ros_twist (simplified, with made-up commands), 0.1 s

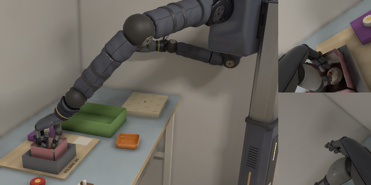R 603 46 322, 10 99 6, 99 -10 -3, 96, tips 15 -12 123, 21 106 124, 4 106 125, -13 107 122, -28 104 102. L 377 704 82, 4 3 -100, -82 -57 -5, 14, tips 15 -32 124, 24 -61 126, 6 -61 125, -10 -40 66, -21 -39 59. Base. Camera -562 1278 659, 63 -70 -34, -74 -67 2

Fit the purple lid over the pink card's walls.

right_twist: {linear: {x: 0.000, y: 0.000, z: 0.000}, angular: {x: 0.00, y: 0.00, z: 0.00}}
right_gripper: {position: 0.096}
right_thumb: {thumb_x: 0.000, thumb_y: 0.000, thumb_z: 0.000}
right_index: {index_x: 0.000, index_y: 0.000, index_z: 0.000}
right_middle: {middle_x: 0.000, middle_y: 0.000, middle_z: 0.000}
right_ring: {ring_x: 0.000, ring_y: 0.000, ring_z: 0.000}
right_little: {little_x: 0.000, little_y: 0.000, little_z: 0.000}
left_twist: {linear: {x: 0.024, y: -0.014, z: 0.121}, angular: {x: 0.00, y: 0.00, z: 0.00}}
left_gripper: {position: 0.039}
left_thumb: {thumb_x: 0.000, thumb_y: 0.092, thumb_z: 0.000}
left_index: {index_x: 0.000, index_y: -0.090, index_z: 0.000}
left_middle: {middle_x: 0.000, middle_y: -0.080, middle_z: 0.000}
left_ring: {ring_x: 0.000, ring_y: 0.000, ring_z: 0.000}
left_little: {little_x: 0.000, little_y: 0.000, little_z: 0.000}
cmd_vel: {linear: {x: 0.000, y: 0.000}, angular: {z: 0.00}}
